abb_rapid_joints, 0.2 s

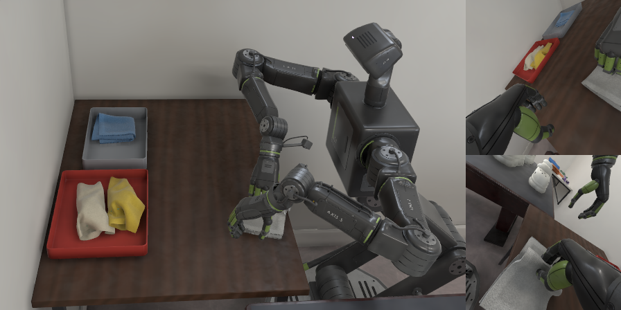R joints 101 16 -101 119 -110 46 -140, 325 106 845, 2 1 -100, 28 96 2, 6, tips 17 41 122, 21 61 125, 4 62 125, -13 57 122, -28 57 109. L joints 90 85 -73 119 95 -68 6, 411 322 931, -1 -1 -100, -87 50 1, 39, tips 15 -20 125, 21 -74 125, 4 -74 125, -13 -75 122, -28 -77 109. Torso joints 287. Base. Camera 647 1441 1935, -13 -82 -56, -99 12 6
T_ROB_R: MoveAbsJ [100.7,15.9,-101.2,119.5,-109.8,46.1,-139.6], vmax, fine, tool0;
T_ROB_R: g_MoveTo 5.6;
T_ROB_R: Set_thumb [16.9,40.6,122.1];
T_ROB_R: Set_index [21.4,60.9,125.2];
T_ROB_R: Set_middle [4.2,61.6,125.0];
T_ROB_R: Set_ring [-13.0,56.6,122.2];
T_ROB_R: Set_little [-28.0,57.4,109.4];
T_ROB_L: MoveAbsJ [90.2,85.0,-73.4,119.3,95.3,-68.1,5.8], vmax, fine, tool0;
T_ROB_L: g_MoveTo 39.4;
T_ROB_L: Set_thumb [15.1,-19.6,124.6];
T_ROB_L: Set_index [21.1,-73.8,125.2];
T_ROB_L: Set_middle [4.0,-74.2,125.2];
T_ROB_L: Set_ring [-12.8,-74.7,121.7];
T_ROB_L: Set_little [-27.8,-76.6,109.1];
Set_torso [286.8];
Set_base [0.0,0.0,0.0];

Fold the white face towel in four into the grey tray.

T_ROB_R: MoveAbsJ [103.1,16.5,-99.4,119.0,-105.7,47.3,-140.6], vmax, fine, tool0;
T_ROB_R: g_MoveTo 0.0;
T_ROB_R: Set_thumb [19.7,67.6,108.0];
T_ROB_R: Set_index [20.2,42.2,117.9];
T_ROB_R: Set_middle [4.0,52.5,121.6];
T_ROB_R: Set_ring [-12.9,55.6,121.9];
T_ROB_R: Set_little [-27.9,58.0,109.4];
T_ROB_L: g_MoveTo 39.7;
T_ROB_L: Set_thumb [15.2,-19.3,124.7];
T_ROB_L: Set_index [21.0,-74.0,125.2];
T_ROB_L: Set_middle [4.0,-73.5,124.7];
T_ROB_L: Set_little [-27.8,-76.8,109.1];
Set_base [0.2,0.0,0.0];
